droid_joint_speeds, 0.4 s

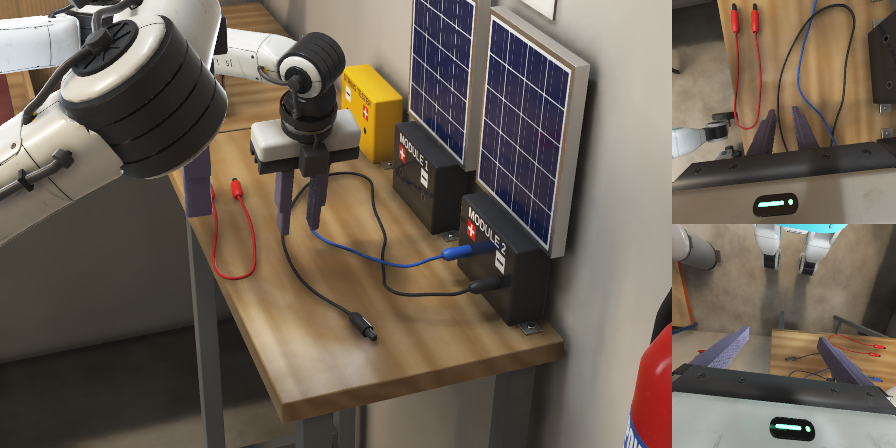R joints 121 12 -88 91 -60 98 -98, 373 3 285, 0 0 -100, 0 100 0, 128. L joints 80 30 -80 77 -110 105 138, 545 250 60, -1 28 -96, 100 6 1, 30. Torso joints 363. Camera 260 -918 767, 24 83 -51, 96 -27 1

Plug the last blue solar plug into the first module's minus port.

[0.01, 0.00, 0.01, -0.01, 0.01, 0.01, 0.00, 0.00, 0.19, 0.18, -0.21, -0.20, -0.12, -0.07, -0.50, 0.77, -0.006]
